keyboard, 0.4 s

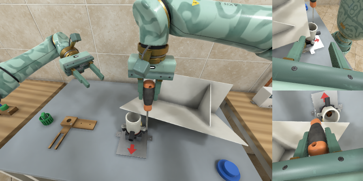R 37 232 265, -1 100 0, -99 -1 11, 33. L -156 238 359, 70 45 -55, -61 -1 -79, 54. Base. Head 8 39. Camera 487, 0 63 78, 100 0 0

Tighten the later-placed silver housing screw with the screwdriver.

R> f4 w10 x33
